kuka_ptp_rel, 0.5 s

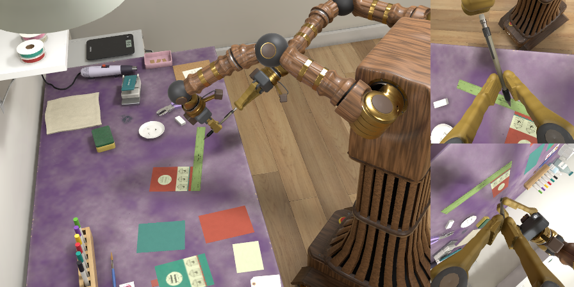R joints 97 1 76 91 47 26 -57, 476 235 178, 36 79 -50, -19 59 79, 0. L joints 116 0 -36 67 51 -87 22, 516 319 132, -21 -45 -87, -91 42 0, 5. Torso joints 299. Camera -392 1417 1360, 47 -57 -67, -81 -59 -7

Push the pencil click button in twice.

R: PTP_REL {A1 -0.47, A2 -1.44, A3 -0.52, A4 -2.22, A5 0.25, A6 -0.87, A7 -0.36}
L: GRIP(0.1)
